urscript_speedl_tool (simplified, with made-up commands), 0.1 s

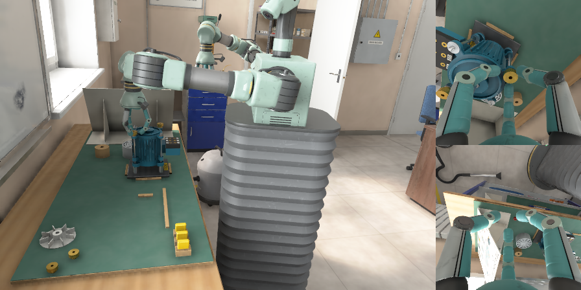R -51 261 1526, 0 100 -1, -12 -1 -99, 31, tips 0 -23 147, 20 12 146, -20 12 147. L -286 377 1079, 0 100 0, -36 0 -93, 32, tips 0 24 146, 21 -12 146, -22 -12 147. Base. Camera 576, 2 36 93, 100 -6 0

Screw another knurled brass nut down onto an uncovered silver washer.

right: speedl(in_tool([-0.004, 0.009, -0.002, 0.00, 0.00, 0.00]), a=5)
right: rq_move(199)
right: set_thumb([0.000, 0.000, 0.000])
right: set_index([0.000, 0.000, 0.000])
right: set_middle([0.000, 0.000, 0.000])
left: speedl(in_tool([-0.005, 0.001, -0.002, 0.00, 0.06, -2.16]), a=5)
left: rq_move(197)
left: set_thumb([0.000, 0.000, 0.000])
left: set_index([0.000, 0.000, 0.000])
left: set_middle([0.000, 0.000, 0.000])
set_base([0.000, 0.000, 0.00])
